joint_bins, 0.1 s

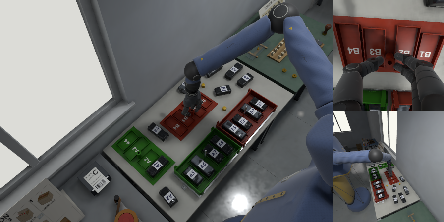R joints 102 29 -127 100 -57 5 -117, 762 -173 51, 0 0 -100, 11 -99 0, 26, tips 0 -24 176, 15 24 178, -15 25 178. Torso joints 751. Base. Camera 153 425 1402, 44 -31 -84, -64 -76 -6

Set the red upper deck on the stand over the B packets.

128 128 128 128 128 128 128 31 128 128 128 128 127 128 128 127 128 128 128 128 128
